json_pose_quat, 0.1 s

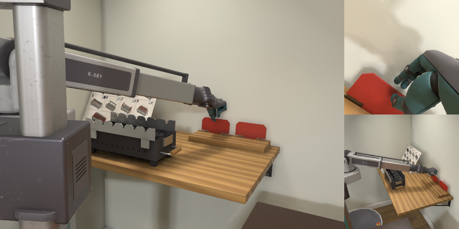R 766 -563 110, 45 -20 -87, 80 -34 49, 18, tips 15 31 122, 24 64 123, 7 64 123, -8 32 78, -18 32 71. Base. Camera -764 -462 427, 98 7 -20, 8 -100 3
{"arm": {"position": [0.766, -0.563, 0.110], "rotation": [0.214, 0.808, 0.532, 0.136], "gripper": 0.018, "thumb": [0.015, 0.031, 0.122], "index": [0.024, 0.064, 0.123], "middle": [0.007, 0.064, 0.123], "ring": [-0.008, 0.032, 0.078], "little": [-0.018, 0.032, 0.071]}, "base": [0.000, 0.000, 0.000]}

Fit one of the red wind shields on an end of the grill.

{"arm": {"position": [0.766, -0.562, 0.094], "rotation": [0.206, 0.810, 0.533, 0.133], "thumb": [0.015, 0.031, 0.121], "ring": [-0.008, 0.031, 0.078], "little": [-0.018, 0.033, 0.071]}}
